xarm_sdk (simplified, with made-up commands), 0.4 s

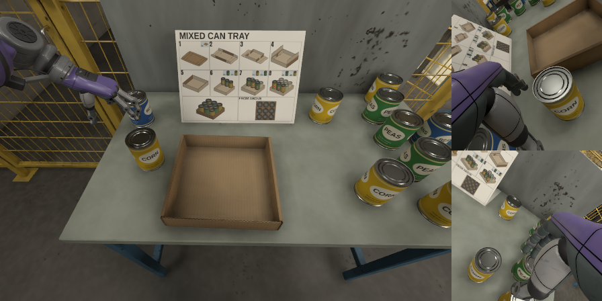R 338 -440 1157, 0 0 -100, 100 0 0, 47, tips 15 16 124, 21 78 125, 4 78 125, -12 78 121. L 557 309 996, 0 0 -100, -23 97 0, 96, tips 15 10 124, 24 -104 125, 6 -105 126, -10 -40 66. Base. Head 1 50. Camera 146 1 1351, 64 1 -77, 1 -100 0
right.set_servo_cartesian([337.8, -439.6, 1157.1, 179.8, -0.2, 90.2])
right.set_gripper_position(418)
right.move_thumb(14.8, 15.5, 124.4)
right.move_index(20.9, 77.7, 125.4)
right.move_middle(3.9, 77.8, 125.3)
right.move_ring(-12.1, 77.6, 121.1)
left.set_servo_cartesian([557.0, 309.2, 995.9, -179.8, 0.0, -166.7])
left.set_gripper_position(850)
left.move_thumb(14.9, 9.9, 123.7)
left.move_index(24.0, -104.4, 124.8)
left.move_middle(6.3, -104.8, 125.6)
left.move_ring(-9.8, -40.4, 66.2)
base.move(0.0, 0.0, 0.0)
head.move(0.7, 50.0)

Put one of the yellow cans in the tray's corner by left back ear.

right.set_servo_cartesian([337.8, -439.6, 1157.1, 179.9, 0.0, 90.5])
right.set_gripper_position(422)
right.move_thumb(14.6, 16.1, 124.4)
right.move_index(20.9, 77.3, 125.3)
right.move_middle(3.5, 78.5, 125.7)
right.move_ring(-12.4, 77.2, 121.2)
left.set_servo_cartesian([551.2, 299.2, 996.1, -179.8, 0.0, -166.7])
left.move_thumb(15.0, 9.9, 123.8)
left.move_index(24.1, -104.3, 125.1)
left.move_middle(6.3, -104.6, 125.7)
left.move_ring(-9.8, -40.6, 65.6)
